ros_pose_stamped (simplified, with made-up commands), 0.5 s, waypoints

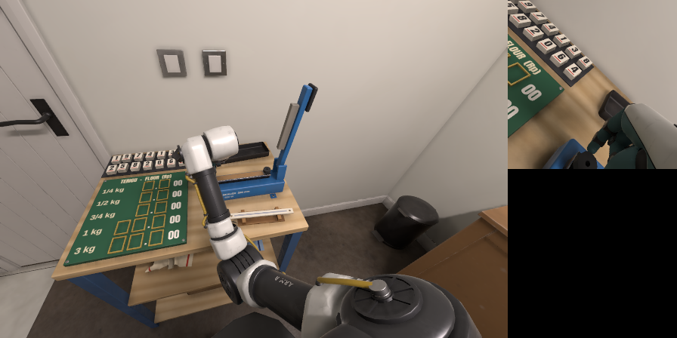R 565 -217 102, 0 0 -100, 98 -19 0, 17, tips 16 25 124, 15 69 125, 6 45 63, -10 43 56, -22 42 51. Base. Head -35 37. Camera 112 -52 555, 59 -45 -67, -56 -82 6
pose: {position: {x: 0.5647, y: -0.2171, z: 0.1023}, orientation: {x: -0.771, y: -0.637, z: -0.001, w: 0.002}}
gripper: {position: 0.0168}
thumb: {thumb_x: 0.0163, thumb_y: 0.0252, thumb_z: 0.1245}
index: {index_x: 0.0152, index_y: 0.0689, index_z: 0.1255}
middle: {middle_x: 0.0065, middle_y: 0.0452, middle_z: 0.0633}
ring: {ring_x: -0.0101, ring_y: 0.0432, ring_z: 0.0562}
little: {little_x: -0.0220, little_y: 0.0416, little_z: 0.0513}
base: {forward: 0.0000, left: 0.0000, turn_left: 0.000}
head: {pan: -0.603, tilt: 0.646}

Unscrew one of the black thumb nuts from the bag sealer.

pose: {position: {x: 0.5628, y: -0.2284, z: 0.1011}, orientation: {x: -0.771, y: -0.637, z: 0.000, w: 0.003}}
gripper: {position: 0.0185}
thumb: {thumb_x: 0.0153, thumb_y: 0.0232, thumb_z: 0.1245}
index: {index_x: 0.0152, index_y: 0.0699, index_z: 0.1255}
middle: {middle_x: 0.0065, middle_y: 0.0433, middle_z: 0.0724}
ring: {ring_x: -0.0100, ring_y: 0.0407, ring_z: 0.0647}
little: {little_x: -0.0211, little_y: 0.0387, little_z: 0.0578}
base: {forward: 0.0000, left: 0.0003, turn_left: 0.000}
